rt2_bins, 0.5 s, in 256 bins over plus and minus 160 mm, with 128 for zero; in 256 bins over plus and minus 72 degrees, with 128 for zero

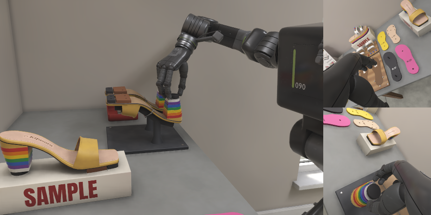R 403 -216 166, 2 1 -100, 90 44 2, 43, tips 15 18 124, 24 76 125, 6 76 125, -10 41 66, -22 39 59. L 324 264 315, 0 0 -100, -100 0 0, 96, tips 15 12 123, 21 -106 124, 4 -106 125, -13 -107 122, -28 -104 102. Base. Camera 708 534 343, -32 -91 -27, -94 33 1

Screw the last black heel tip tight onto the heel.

0 128 128 127 127 128 208 154 128 131 128 128 125 128 128 125 128 128 128 128 128 128 128 128 128 128 128 128 128 0 128 128 128 128 128 128 128 128 128 128 128 128 128 128 128 128 128 128
